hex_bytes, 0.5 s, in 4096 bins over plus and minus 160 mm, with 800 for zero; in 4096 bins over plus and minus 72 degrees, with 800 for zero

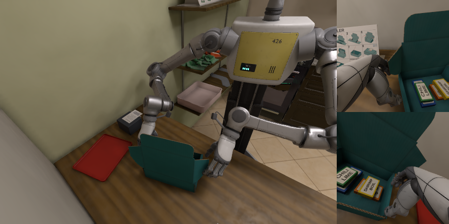R -127 648 505, 10 99 -4, -48 1 -88, 68, tips 12 9 134, 24 91 136, 7 94 136, -11 94 131. L 120 604 386, -47 88 8, 18 0 98, 71, tips 12 -8 134, 24 -98 135, 7 -94 135, -11 -94 131. Base. Camera 1599, -4 63 77, 100 7 0

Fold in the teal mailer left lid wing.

7FB80380380080080046E8008008007FE81A7F58008008008008008009898908298087FF7F85778008008008028167F9800800800800800800800800800
